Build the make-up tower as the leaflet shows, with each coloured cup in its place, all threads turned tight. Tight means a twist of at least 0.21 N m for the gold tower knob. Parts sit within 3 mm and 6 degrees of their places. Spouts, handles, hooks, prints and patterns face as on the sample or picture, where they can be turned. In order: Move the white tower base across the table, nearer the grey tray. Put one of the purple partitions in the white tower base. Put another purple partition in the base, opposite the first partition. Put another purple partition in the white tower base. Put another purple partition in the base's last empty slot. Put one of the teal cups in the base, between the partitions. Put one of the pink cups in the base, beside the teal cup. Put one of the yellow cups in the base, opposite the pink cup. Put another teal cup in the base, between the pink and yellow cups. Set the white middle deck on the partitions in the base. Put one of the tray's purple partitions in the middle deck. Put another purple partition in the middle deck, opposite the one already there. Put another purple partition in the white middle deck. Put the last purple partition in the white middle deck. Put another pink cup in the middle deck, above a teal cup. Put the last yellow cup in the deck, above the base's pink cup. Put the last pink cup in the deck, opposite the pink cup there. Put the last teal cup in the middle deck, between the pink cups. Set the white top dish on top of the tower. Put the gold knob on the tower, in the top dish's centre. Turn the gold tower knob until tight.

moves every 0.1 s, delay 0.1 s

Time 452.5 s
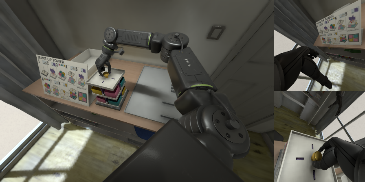C549 R456591359500600501416501445015t512519604i513558605m506536561r492534555l482533549e543546342 L381575279500600500561500421080t513510603i518411604m503410605r489410602l476412586e396515186 E462549

R502499499500542500500t505536484i507464481m500500497l501501498
R501499499500543501500m500500497r500500498
R501499499500543501500r500500498l500500498
R501499499500543501500m500500497r500500498l500500498
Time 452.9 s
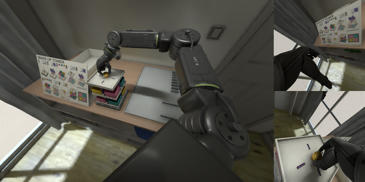C549 R456591359501600501401501489014t512521604i513558605m506536557r492534552l483534547e550541341 L381575279500600500561500421080t513510603i518411604m503410605r489410602l476412586e396515186 E462549

R501499499500543501500
R501499499500543501500m500500498r500500498l500500498
R501499499500543501500
R501499499500543501500t507535484m500501498r500501498l500501498
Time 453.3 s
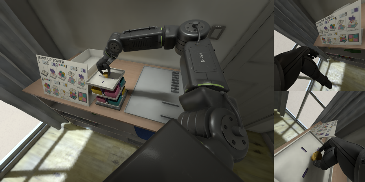C549 R456591359501600500407501536014t510521604i513558605m506536555r492534550l482533545e551535339 L381575279500600500561500421080t513510603i518411604m503410605r489410602l476412586e396515186 E462549

R501499500500544501500
R501499500501544500500
R501499500501539500500
R501499500501531500500r500501499l500501499
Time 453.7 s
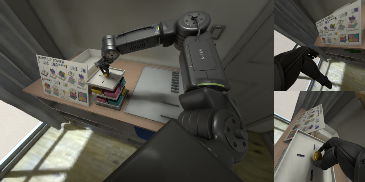C549 R456591359501600500434501575014t511521604i513558605m506537553r492534548l482534543e545530338 L381575279500600500561500421080t513510603i518411604m503410605r489410602l476412586e396515186 E462549

R501499499500522500500
R501499499500517500500
R501499499500515500500
R501499499500515500500
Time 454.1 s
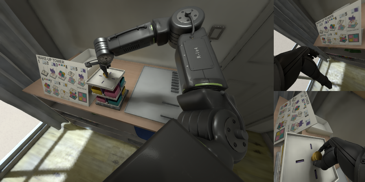C549 R456591359501600500455501589015t511521604i513558605m506537553r492535547l482535542e541529338 L381575279500600500561500421080t513510603i518411604m503410605r489410602l476412586e396515186 E462549

R501499499500520500500
R501499500500528500500
R501499500501531500500t509536484i507464482r500501499
R501499499501527500500
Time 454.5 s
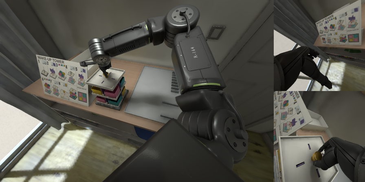C549 R456591359501600499478501597015t511521604i513557605m506537553r492535547l482535542e535528337 L381575279500600500561500421080t513510603i518411604m503410605r489410602l476412586e396515186 E462549

R501499499501521500500
R501499499500517500500
R501499499500515500500
R501499499500515500500
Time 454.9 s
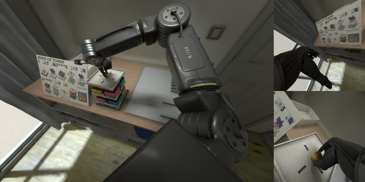C549 R456591359500600500502500600015t511520604i513557605m506537553r492536547l482535542e529527336 L381575279500600500561500421080t513510603i518411604m503410605r489410602l476412586e396515186 E462549

R501499499500512500500
R501499499500508500500
R501499499500497500500
hold
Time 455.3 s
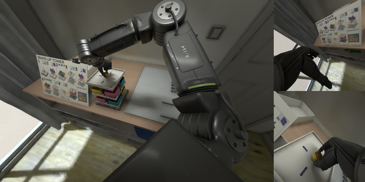C549 R456591359500600499513501599015t510521604i513558605m506537553r492536547l482535542e527525334 L381575279500600500561500421080t513510603i518411604m503410605r489410602l476412586e396515186 E462549

hold
Rt510536483
hold
Rt510542476i509459475e500506503
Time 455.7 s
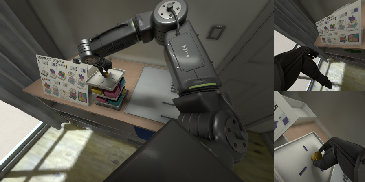C549 R456591359500600499508501600015t511520604i512558605m506537553r492536547l482535542e527525334 L381575279500600500561500421080t513510603i518411604m503410605r489410602l476412586e396515186 E462549

R501499499500502500500t510544475i510458474
R501499499500504500500t510543474i510457473e495498498
R501499500500508500500e489492494
R501499500501511500500t511542475e486489491
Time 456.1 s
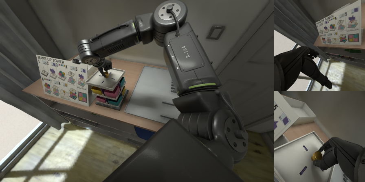C549 R456591359501600499510501599014t511522604i513559605m506537553r492536547l482535542e526525334 L381575279500600500561500421080t513510603i518411604m503410605r489410602l476412586e396515186 E462549

R501499500500513500500e484489490
R501499501500512500500
R501499501
hold
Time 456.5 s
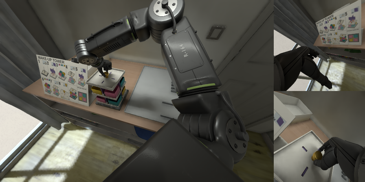C549 R456591359501600499522501598014t510522604i513559605m506537553r492536547l482535542e523522332 L381575279500600500561500421080t513510603i518411604m503410605r489410602l476412586e396515186 E462549

hold
hold
R501499501500506500500e492494494
R501499501500510501500e487491491
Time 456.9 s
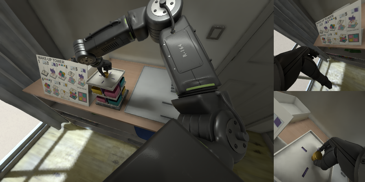C549 R456591359501600499525501597014t510522604i513559605m506537553r492536547l482535542e522521332 L381575279500600500561500421080t513510603i518411604m503410605r489410602l476412586e396515186 E462549

R501499501500510500500
hold
R502499501500504500500
hold
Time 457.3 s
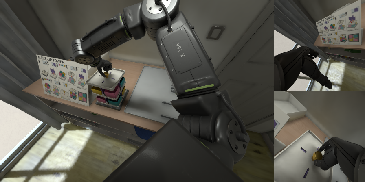C549 R456591359500600499532501595013t509522604i513559605m506537553r492536547l482535542e519519330 L381575279500600500561500421080t513510603i518411604m503410605r489410602l476412586e396515187 E462549

Rt514542475i510456473
hold
R502499500500503500500e495499497
R502499500500508500500e490496493
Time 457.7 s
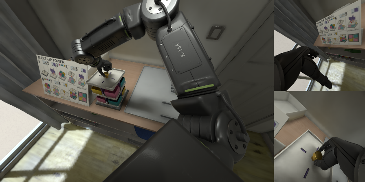C549 R456591359500600499534501594014t510522604i513559605m506537553r492536547l482535542e519519329 L381575279500600500561500421080t513510603i518411604m503410605r489410602l476412586e396515186 E462549

R501499501500510500500
hold
hold
hold
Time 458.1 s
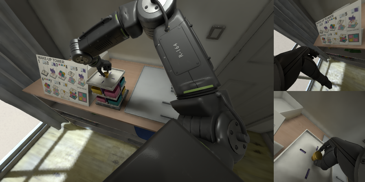C549 R456591359500600499541500591014t510522604i513559605m506537553r492536547l482535542e516518328 L381575279500600500561500421080t513510603i518411604m503410605r489410602l476412586e396515186 E462549

hold
Rt509524491i504474491e497497497
Rt500501500i500500501
Rt500499500i499501500
R500500501t499499500i496503500
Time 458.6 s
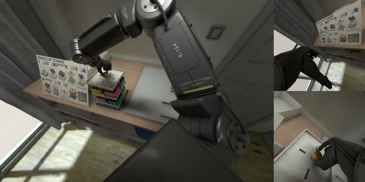C549 R456591359500600499541500591016t510520604i517559606m506537553r492536547l482535542e515517327 L381575279500600500561500421080t513510603i518411604m503410605r489410602l476412586e395515187 E462549

Rt501499499i499502499
R502500499t501499499i499503499
Rt502491500i498508500m500499503r500499503l500499503
Rt503485500i499514500m500500505
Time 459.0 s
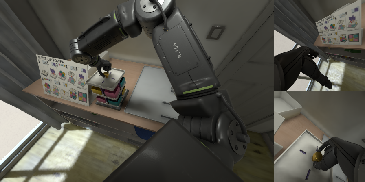C549 R456591359500600499542500591020t510518603i514562605m506537553r492536547l482535542e516517327 L381575279500600500561500421080t513510603i518411604m503410605r489410602l476412586e396515186 E462549

Rt502483501i499517501m500500506r500498506l501498505
Rt502486501i500515500m500500505r500499503l500499502
Ri500507499m499500505l501498503
Ri500501499r500500502
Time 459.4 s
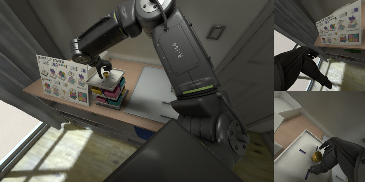C549 R456591359500600499542501591047t512500605i513581606m506537559r492534552l482533547e516517327 L381575279500600500561500421080t513510603i518411604m503410605r489410602l476412586e396515186 E462549

Rl501499502e496497497
Rm500500501
Rr500500502l500500501e495495495
hold
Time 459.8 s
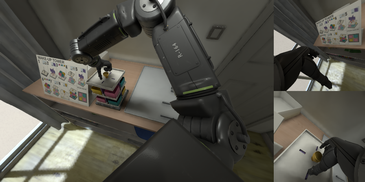C549 R456591359500600499542501591049t513497605i513581605m505537562r492534554l482532549e515516326 L381575279500600500561500421080t513510603i518411604m503410605r489410602l476412586e396515186 E462549

R501495500
R502487500l500501501e498490491
R502479499e499485488
R502472498e502484487
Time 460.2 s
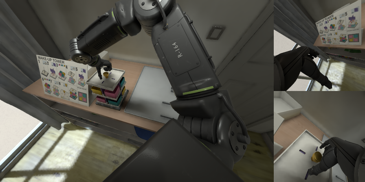C549 R456589359500600499542501591049t513497605i513581605m505537562r492534555l482533550e515513323 L381575279500600500561500421080t513510603i518411604m503410605r489410602l476412586e396515186 E462549

R505468495e507484489
R510466490e510478485
R515465485e514474481
R520466479e519473481
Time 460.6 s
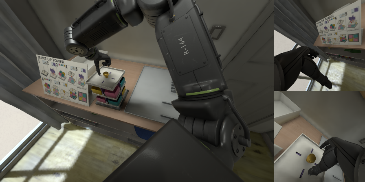C549 R458579357500600499542501591049t513497605i513581605m505537562r492534555l482533550e518506319 L381575279500600500561500421080t513510603i518411604m503410605r489410602l476412586e396515186 E462549

R521470478e519476482
R519476481e515478481
R514484487e508483483
R508491493
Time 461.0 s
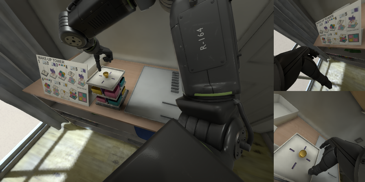C549 R463570351500600500541500591049t513497605i513581605m505537562r492534555l482533550e523498312 L381575279500600500561500421080t513510603i518411604m503410605r489410602l476412586e396515186 E462549

hold
hold
hold
hold
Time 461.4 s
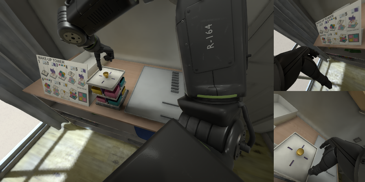C549 R464569350500600499542501591049t513497605i513581605m505537562r492534555l482533550e524497311 L381575279500600500561500421080t513510603i518411604m503410605r489410602l476412586e396515186 E462549

hold
hold
hold
hold
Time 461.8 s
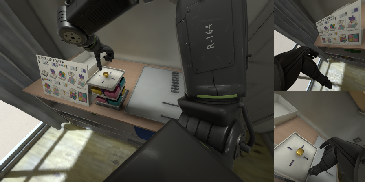C549 R464569350500600499542501591049t513497605i513581605m505537562r492534555l482533550e524497311 L381575279500600500561500421080t513510603i518411604m503410605r489410602l476412586e396515186 E462549

hold
hold
hold
hold
